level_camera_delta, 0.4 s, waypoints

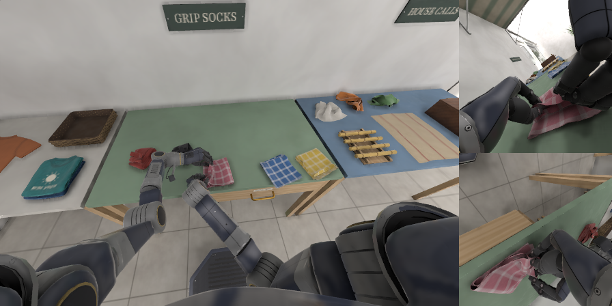R -110 654 340, 38 53 76, -79 61 -4, 0, tips 13 42 124, 22 51 126, 1 50 127, -13 47 122, -28 49 109. L -99 654 441, 62 77 16, -74 64 -20, 0, tips 15 -37 124, 21 -51 126, 9 -51 127, -12 -47 122, -28 -49 110. Base. Camera 1491, 0 79 61, 100 0 0

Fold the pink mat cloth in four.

R506494500500500503500t507533483i497480491m504487493r500501500l500501500 L505496501500500503500t504468485i498520491m496513493r500500500l500500500 B500500500
